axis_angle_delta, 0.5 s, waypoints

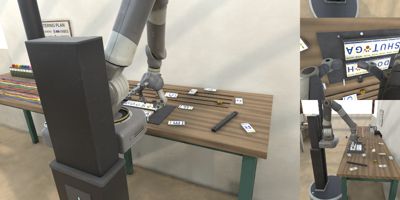R 387 23 917, 2 20 -98, 10 98 20, 40, tips 0 -33 158, 30 125 157, 0 30 160, -30 124 157. Base. Camera -538 -505 1382, 80 46 -38, 47 -88 -6

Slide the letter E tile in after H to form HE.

position: -2.7 -10.2 0.1; rotation: -0.11 0.04 -0.99 40.6; gripper: 4.0; thumb: 0.0 -0.1 0.0; index: 0.0 0.0 0.0; middle: 0.0 0.0 0.0; ring: 0.0 -0.1 0.1
base: 0.0 0.0 0.0
